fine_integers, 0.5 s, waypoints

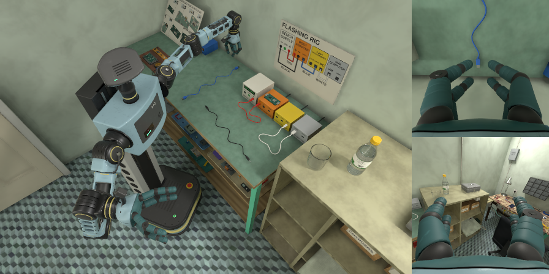R 453 -407 474, 96 28 -7, 29 -94 18, 112, tips 19 -66 131, 19 66 131, -19 66 131, -19 -66 131. L 237 773 140, -1 -3 -100, -87 50 -1, 24, tips 18 20 131, 19 -20 131, -19 -21 131, -19 21 131. Base. Camera 696 -593 1157, -28 54 -80, 92 38 -7
45293,-40709,47362,-21868,-5196,-20934,11170,1857,-6585,13116,1857,6570,13121,-1857,6570,13121,-1857,-6569,13122,23734,77323,14048,15611,-26978,379,2443,1824,2020,13108,1857,-2043,13094,-1857,-2053,13076,-1857,2088,13091,0,0,0

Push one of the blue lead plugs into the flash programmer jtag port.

45715,-41054,47093,-21868,-5161,-20907,11170,1857,-6583,13117,1857,6567,13123,-1857,6567,13123,-1857,-6567,13123,23996,77063,14194,15609,-26985,332,2444,1823,2021,13105,1857,-2050,13089,-1857,-2061,13071,-1857,2092,13085,-416,461,-113
